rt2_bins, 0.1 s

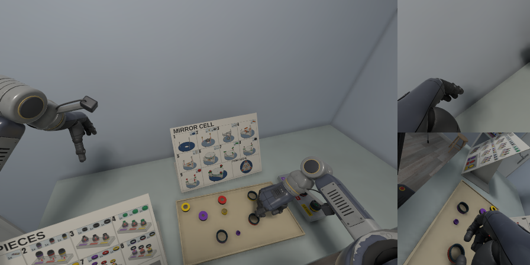R 348 -333 94, 0 0 -100, 4 100 0, 13, tips 17 27 106, 17 67 108, 6 43 74, -10 40 66, -21 39 60. L 568 210 365, 0 0 -100, -100 0 0, 96, tips 15 12 123, 21 -106 124, 4 -106 125, -13 -107 122, -28 -104 102. Base. Camera 117 -21 716, 76 -19 -63, -24 -97 0

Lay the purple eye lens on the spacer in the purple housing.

0 127 141 128 127 128 143 221 128 128 128 128 128 128 128 128 128 128 128 128 128 128 128 128 128 128 128 128 128 0 128 128 128 128 128 128 128 128 128 128 128 128 128 128 128 128 128 128
